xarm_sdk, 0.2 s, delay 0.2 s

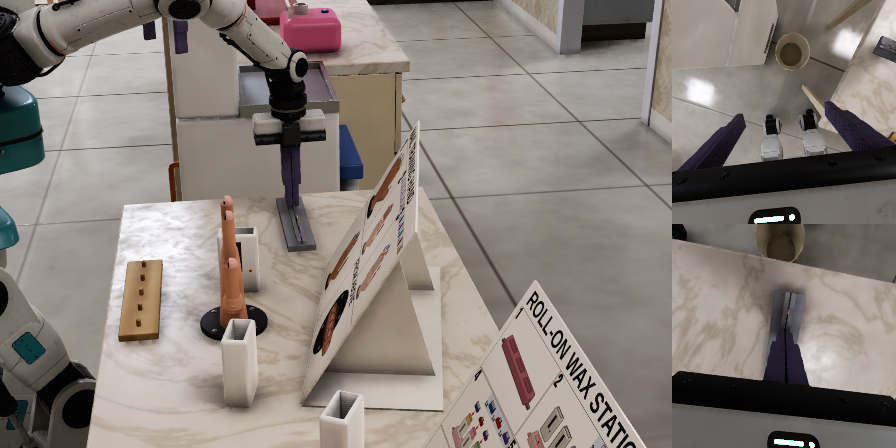R 496 -373 39, 1 -1 -100, 89 -45 1, 0. L 441 -4 276, 0 0 -100, 0 -100 0, 128. Base. Camera -471 -1866 802, 53 74 -42, 81 -59 -1
right.set_servo_cartesian([495.5, -373.2, 38.9, 179.5, 0.1, 63.0])
right.set_gripper_position(3)
left.set_servo_cartesian([440.6, -4.2, 275.9, 180.0, 0.0, 0.1])
left.set_gripper_position(850)
base.move(0.0, 0.0, 0.0)

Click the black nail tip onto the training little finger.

right.set_servo_cartesian([492.8, -376.4, 74.5, 179.7, 0.0, 50.4])
right.set_gripper_position(0)
